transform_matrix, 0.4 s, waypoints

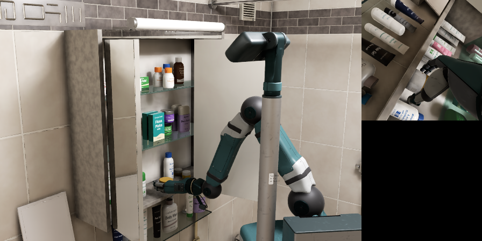R 445 436 30, 95 25 -18, -24 97 9, 76, tips 15 1 125, 21 92 125, 4 92 125. Camera -1052 516 623, 97 -9 -21, -9 -100 0
matrix: -0.193 -0.235 0.953 0.445 0.040 0.968 0.247 0.436 -0.980 0.086 -0.177 0.030; gripper: 0.076; thumb: 0.015 0.001 0.125; index: 0.021 0.092 0.125; middle: 0.004 0.092 0.125

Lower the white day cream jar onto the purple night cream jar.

matrix: -0.195 -0.250 0.948 0.445 0.042 0.964 0.262 0.436 -0.980 0.091 -0.178 0.029; gripper: 0.051; thumb: 0.015 0.014 0.125; index: 0.021 0.077 0.125; middle: 0.004 0.077 0.125
